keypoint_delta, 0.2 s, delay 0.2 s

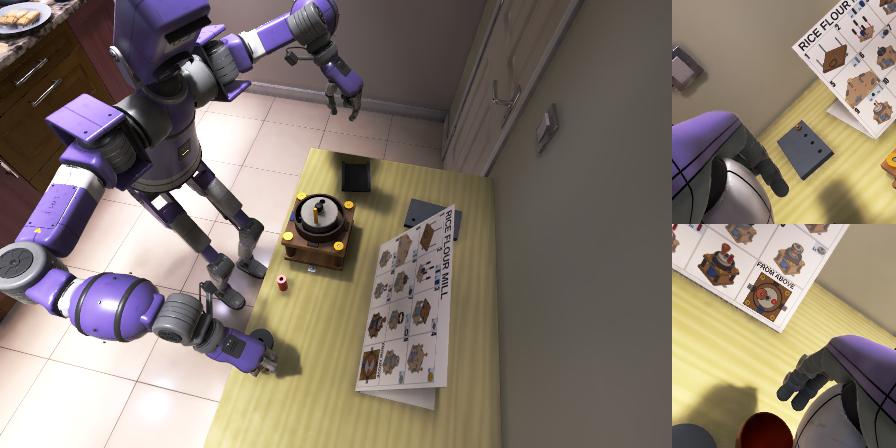R -171 830 195, -1 100 0, 94 0 -34, 67, tips 15 6 124, 24 88 125, 6 88 125, -10 41 66. L 27 622 756, -1 100 1, -89 -1 46, 21, tips 15 -22 124, 15 -71 125, 6 -44 74, -10 -40 66. Base. Camera 1786, 1 83 55, 100 -1 0

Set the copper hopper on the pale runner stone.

R501521501504500498496499501t500500500i500501500m500500500r500500500 L500500500504500498496500502t500500500i500500500m500500499r500500500 B500500500
